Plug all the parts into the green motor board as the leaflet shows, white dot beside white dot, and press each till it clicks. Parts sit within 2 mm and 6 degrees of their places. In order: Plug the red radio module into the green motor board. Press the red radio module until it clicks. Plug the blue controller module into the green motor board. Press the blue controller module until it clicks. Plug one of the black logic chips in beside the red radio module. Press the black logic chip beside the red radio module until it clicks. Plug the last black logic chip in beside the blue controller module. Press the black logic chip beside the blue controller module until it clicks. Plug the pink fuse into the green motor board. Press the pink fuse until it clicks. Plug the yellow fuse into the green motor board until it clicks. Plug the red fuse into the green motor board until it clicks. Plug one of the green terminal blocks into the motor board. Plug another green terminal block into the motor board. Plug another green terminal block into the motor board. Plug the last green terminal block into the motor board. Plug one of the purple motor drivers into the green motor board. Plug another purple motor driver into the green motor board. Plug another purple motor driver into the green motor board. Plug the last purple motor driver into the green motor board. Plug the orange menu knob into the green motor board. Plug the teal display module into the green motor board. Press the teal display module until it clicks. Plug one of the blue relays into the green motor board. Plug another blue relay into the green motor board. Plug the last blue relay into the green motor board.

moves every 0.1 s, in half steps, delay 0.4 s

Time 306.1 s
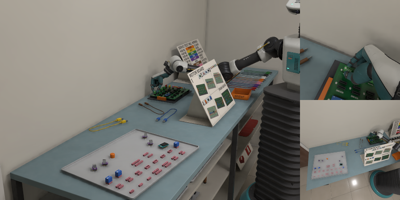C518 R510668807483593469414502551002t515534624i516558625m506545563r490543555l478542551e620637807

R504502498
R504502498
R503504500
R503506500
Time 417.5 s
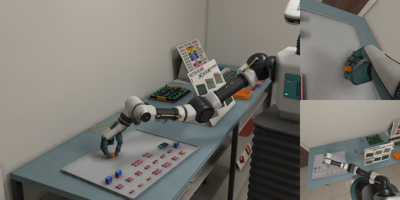C518 R457674601500600500404500473013t516533624i524561625m506561626r490540562l479540555e555638636

R502420510500500497500t500509498i499496499r500501498
R504402517500500494500l500501499
R501390528500498492500r499501498l500501499
R500386535498498490500t501509497
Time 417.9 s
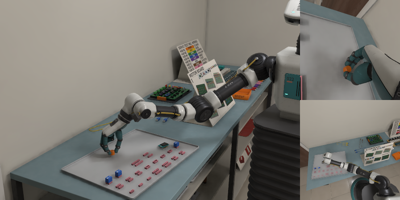C518 R457668601500600500404500473013t515533624i524561625m506561625r491540559l479540553e554636636

R499386543497498489500r499501499
R502388548494496489500t501510497m500494498r500502499
R503390554491494489500i499495498
R504392555488494489500
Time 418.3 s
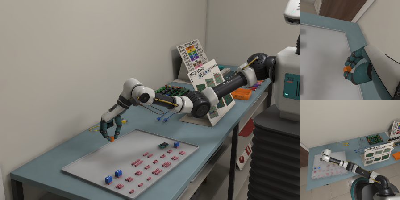C518 R457651604503600499404503472013t515533625i524561625m506561625r490541557l478541551e549627637

R506394556487492491500
R509392559485490492500
R513396560484488494500
R514402559483488495500
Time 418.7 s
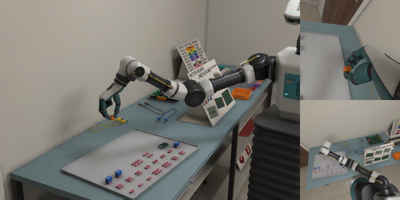C518 R457630613511599495405509469012t515533624i524561625m506561626r490543556l478542551e544614640

R517414553484488497500
R515430543486488498500
R511458526
R509480511
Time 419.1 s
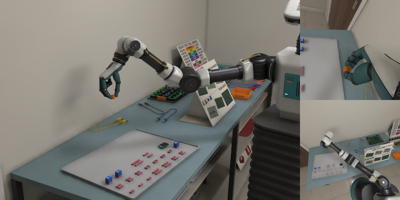C518 R458611624516598486408510462012t515533624i524560625m506561626r490543556l478542551e541600645

hold
hold
R506496500499500501500
R504496501
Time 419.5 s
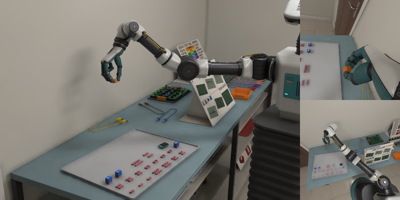C518 R460600631519596480411508456012t515533624i524560625m506561626r490543556l478542551e540592648

hold
hold
hold
hold
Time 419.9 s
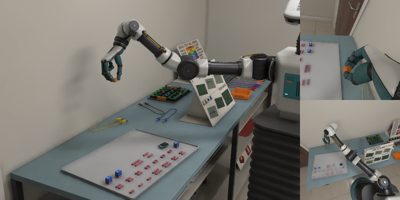C518 R460600631518596479411508456012t515533624i524560625m506561626r490543556l478542551e540593648

hold
R508498500
hold
hold
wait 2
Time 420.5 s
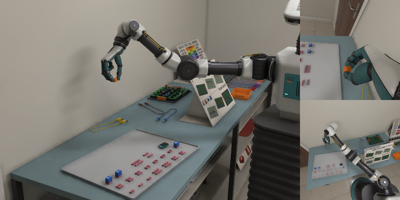C518 R460600631518596479411507456012t515533624i524560625m506561626r490543556l478542551e540593649

B498498494
B493494484
B488490472
B483486462
B478483451
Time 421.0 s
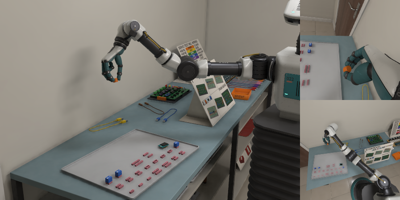C518 R460600632518596479410508456012t515533624i524560625m506561626r490543556l478542551e540593650

B474480441
B471477434
B468475427
B465474422
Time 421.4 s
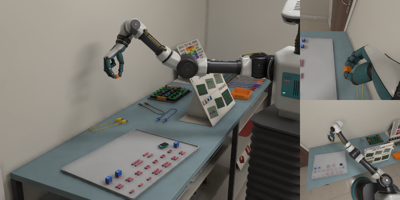C518 R461600656516596478407508464012t515533624i524560625m506561626r490543556l478542551e544593672

B464473420
B463472418
B463473417
B465474421
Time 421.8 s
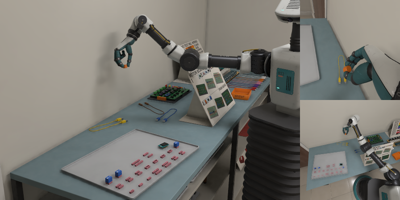C518 R474600719511596475401508486012t515533624i524560625m506561626r490543556l478542551e556593711

B466474424
B469476430
B473479438
B477482447
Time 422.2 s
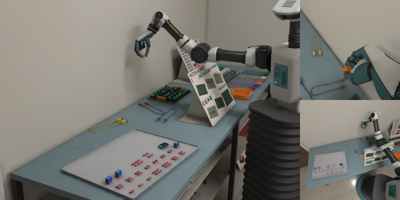C518 R503600780505596472401508509012t515533624i524560625m506561626r490543556l478542551e580593752

B481485456
B486489468
B491492479
B496496490
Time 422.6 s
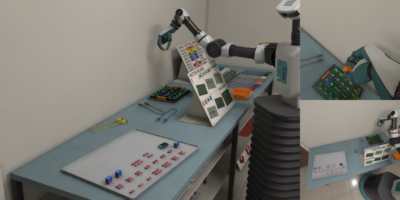C518 R532600818500596472404507526012t515533624i524560625m506561626r490543556l478542551e606593780

R500498497501500499500
hold
hold
hold
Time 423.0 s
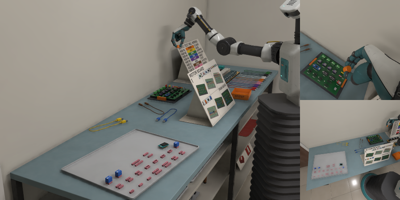C518 R549600835497596472406507534012t515533624i524560625m506561626r490543556l478542551e617593789

hold
hold
hold
Rt502510497i499496499m499494497
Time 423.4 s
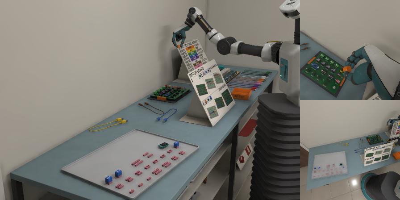C518 R548600835498596473406508534012t515533624i524560625m506561626r490543556l478542551e616593789

R503496494
hold
hold
R506522503501502501500
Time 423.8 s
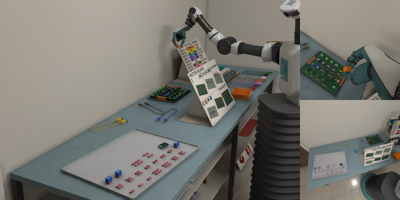C518 R549600835498596473406508534012t515533624i524560625m506561626r490543556l478542551e616593789

R507550507
R512582514506506500500
R516594515510508498500
R522604512514510496500t499510497
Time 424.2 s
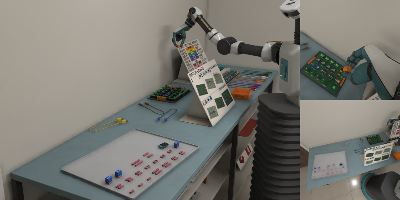C518 R548600835498596473406508534012t517533624i524561625m506560625r490543556l478542551e617594790

R524608506515512495500
R527608497517512494500
R526608489519512493500
R527608482522510493500
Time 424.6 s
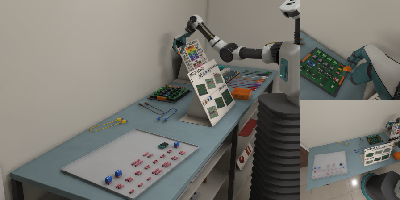C518 R550616838498597477408507538012t517533624i524561625m506560625r490543556l478542551e627611796

R526608475522508496500
R523602472520504499500
R520590472516500501500
R516570479510500501500
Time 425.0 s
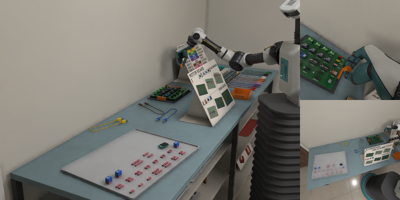C518 R554637838501599490411505546012t516533624i524561625m505560625r490543556l478542551e645622803

R512554484507500501500
R507528490
R504510496
hold
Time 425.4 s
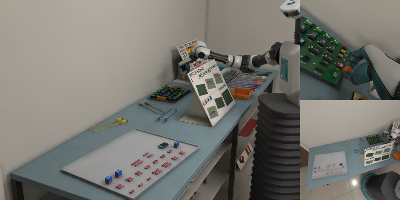C518 R559658834501600503413500549012t516533624i524561625m505560625r490543556l478542551e658626805

Rt498510497m501495498
hold
hold
hold
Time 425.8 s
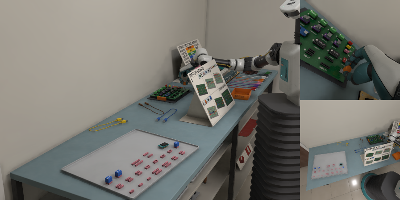C518 R559662833501600504413499549012t516533624i524561625m505560625r490543556l478542551e659627805

R500494500
Rt501510498
hold
hold
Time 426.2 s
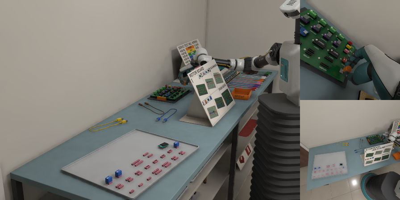C518 R559662833501600504413499549012t514533624i524561625m507561625r490543556l478542551e659627805

hold
R503506497t502510497m499494498
R503514497
R503518497499500501500
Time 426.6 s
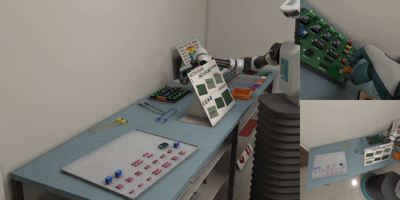C518 R559662833501600504413499549013t514533625i524560625m507561625r490543556l478542551e659628805

R501514499
R501510499
R503506497
R503502497
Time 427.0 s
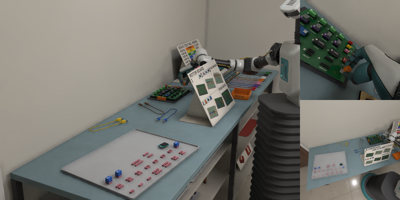C518 R559664833501600504413499549012t515533625i524561625m506561626r490543556l478542551e659629804

R501504499
R501502499
R501502499
hold
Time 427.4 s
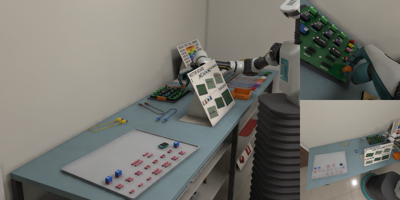C518 R559666833500600503413499549012t515533625i524561625m506561626r490543556l478542551e659630804

hold
hold
R503498497
R503502497
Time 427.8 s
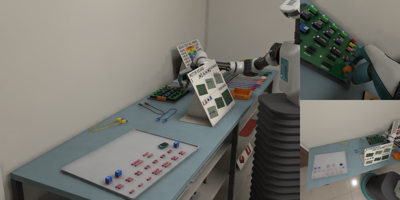C518 R559668833500600503413499549012t515533625i524560625m506561626r490543556l478542551e659631803

R501504499
R503504500
R504504498
R504506498
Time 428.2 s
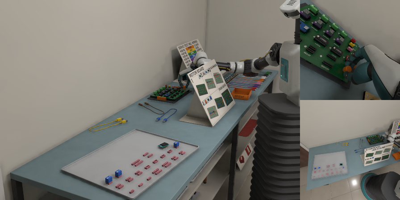C518 R559668833500600503413499549012t515533625i524561625m506561626r490543556l478542551e659631803

R501506499
hold
hold
R501502499t501508498i500497499m500496499
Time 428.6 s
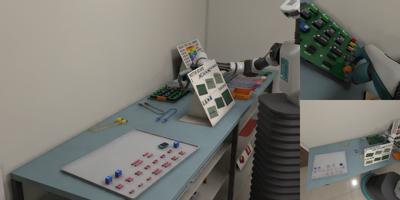C518 R559669833500600504413498549012t515533625i524560625m506560625r490543556l478542551e659631803

R501500499t500503500i500499500m500499500
Rt500499500i500501500m500501500
R503498497t500497500i500504500m500503500
R503492497t500496500i500505500m500505500
R503484497
R503472497t500497500r500499502l500499501
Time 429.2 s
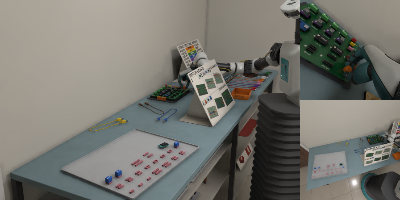C518 R559669833500600504413498549014t515532625i524560625m506560625r490543556l478542551e659632803

R501462499t500499499r500497503l500500503
R500452503500498500500r500499505l500499503
R497444506499498499500r500499503l501498506
R493428510496496499500r500500502
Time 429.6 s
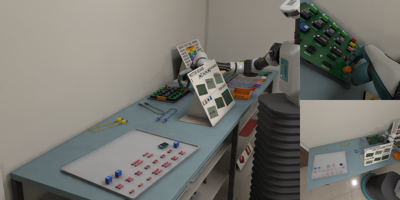C518 R559666833500600503413499549022t515528625i524565625m506565625r490542557l478541552e659630804

R488412516493494499500r500501504l500500503
R485398519490490499500r500500504l500500502
R485390519487486499500r500500503
R485386513483482501500
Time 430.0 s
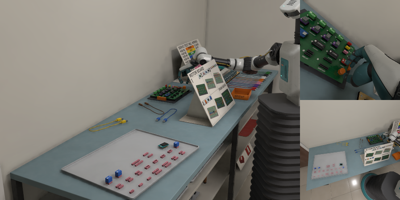C518 R558655835501600502412500547023t515528624i524565625m506565625r490541561l479539558e657626805

R488386508482480502500r500499501
R486388498480476504500
R487390488481474507500r500499501
R485394475481472507500
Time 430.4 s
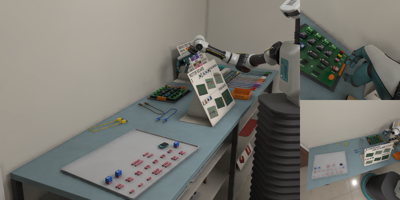C518 R555638838501600494408504540023t515528624i524565625m506565625r490541565l478539559e645621803

R486400468481472507500
R488410462483474504500
R493426464486480501500
R497452473493488499500
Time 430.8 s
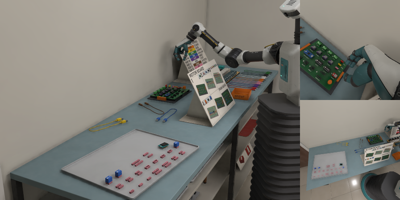C518 R552618837500598481403505524023t515528624i524565625m506565625r490540566l478539559e628610797

hold
hold
hold
hold
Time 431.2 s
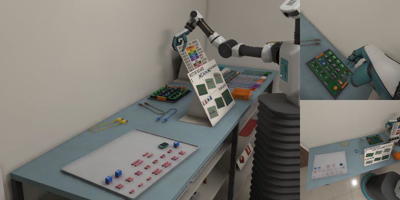C518 R549604830502596471401505509023t515528624i524565625m506565625r490540566l478539559e618595791

R504496496
R505498494
hold
hold
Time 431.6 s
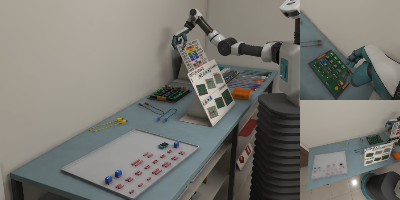C518 R549604830503596472401506509023t515528624i524565625m506565625r490540566l478539559e618594791

hold
hold
B500503507
B501509522
B502516539
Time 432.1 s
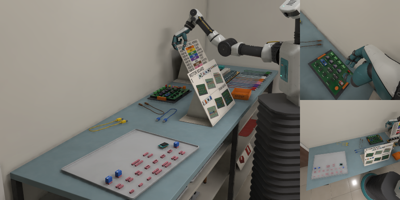C518 R550604830503596472401506509023t515528624i524565625m506565625r490540566l478539559e618595791

B503521552
B503526563
B503529570
B503530573
B502528569
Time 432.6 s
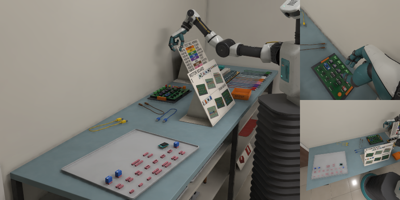C518 R536604810505596472400505499023t515528624i524565625m506565625r490540566l478539559e608596778

B502526564
B502521552
B502515538
B501508521
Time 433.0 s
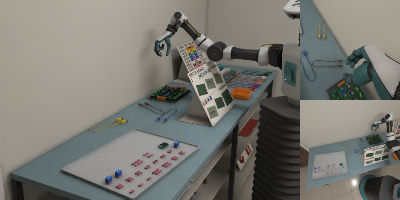C518 R514604764511596474402506479023t515528624i524565625m506565625r490540566l478539559e591595748

hold
hold
hold
hold
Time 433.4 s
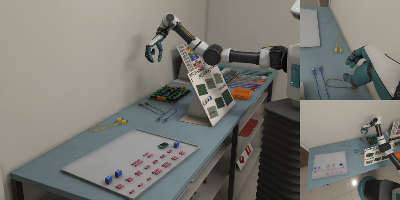C518 R506604738514596476405506468023t515528624i524565625m506565625r490540566l478539559e584595730

hold
hold
hold
hold
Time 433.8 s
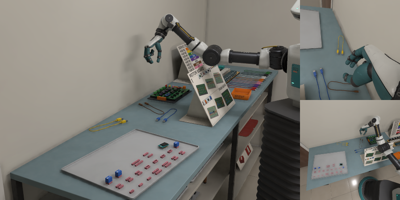C518 R506604738514596475405505468023t515528624i524565625m506565625r490540566l478539559e584595730

R499502472503496500500t500494500i500507500m500507500
R491506441506490500500t500487500i500514500m500514500
R485514406511486499500
R483518393513484501500t500492500
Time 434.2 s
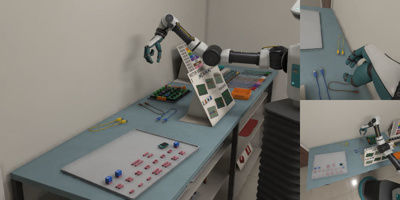C518 R506604737514596475406506468023t515528624i524565625m506565625r490540566l478539559e584595730

R486524385513484501500
R487526383513484501500
R492530384511484502500
R494532384510484504500
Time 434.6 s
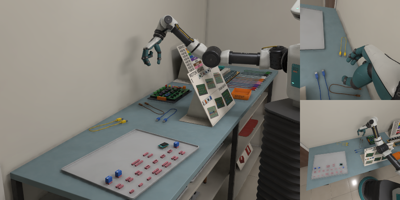C518 R503606726516597481408508462047t515516624i524578625m506578625r490540566l478539559e582598721

R499538385510484504500
R500540384509484502500
R502544388507486504500
R504546388506486505500
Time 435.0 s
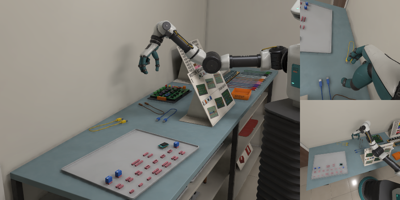C518 R500612705516598490412510453050t515514624i524579625m506579625r490540566l478539559e580603708

R510550390506488505500
R513552393505488507500
R516556396505488507500
R519558396503488506500
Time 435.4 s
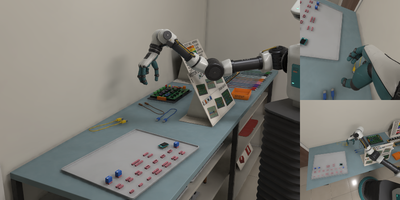C518 R499622681514599498418511444050t515514624i524579625m506579625r490540566l478539559e580610695

R521558400502488507500
R524562403500490508500
R528568407499490507500
R529570408499492507500
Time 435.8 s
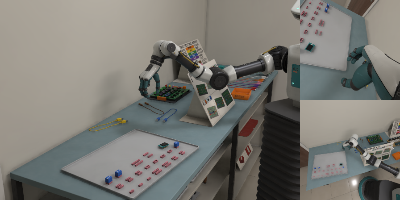C518 R501633661511599502422510438050t515514624i524579625m506579625r490540566l478539559e584618683

R532572411499492507500
R534574415498492509500
R533574425496494507500
R531572436495496506500
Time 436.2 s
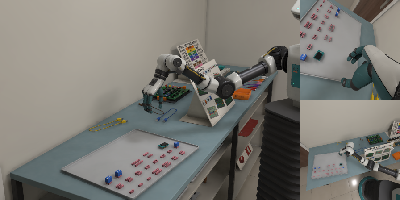C518 R505644645507600503425507434050t515514624i524579625m506579625r490540566l478539559e590628674

R525562455496498504500
R518548471497498503500
R509524487
R505508494
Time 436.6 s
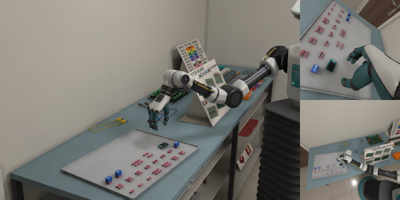C518 R510659629502600501428502430050t515514624i524579625m506579625r490540566l478539559e598636667

hold
hold
hold
hold
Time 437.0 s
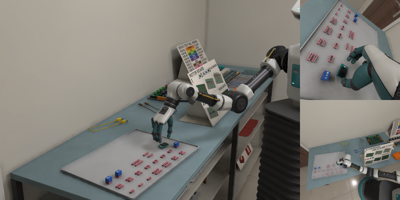C518 R513668624500600500429500430050t515514624i524579625m506579625r490540566l478539559e601640666

hold
R501494501
R500494500
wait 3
R503512500
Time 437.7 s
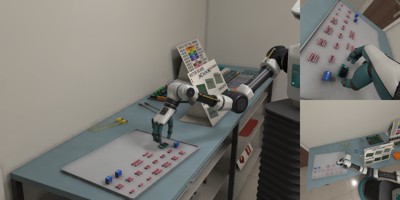C518 R513667624500600500429500430050t515514624i524579625m506579625r490540566l478539559e601639666

R504528501500498503500
R504536501
R503528500
R501518499
R503514500
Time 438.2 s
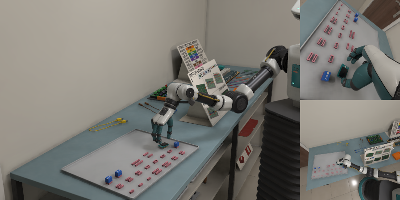C518 R513670624500600500429500429050t515514624i524579625m506579625r490540566l478539559e602640666

R503506500
hold
hold
R503496500t500506500i500495500m500495500
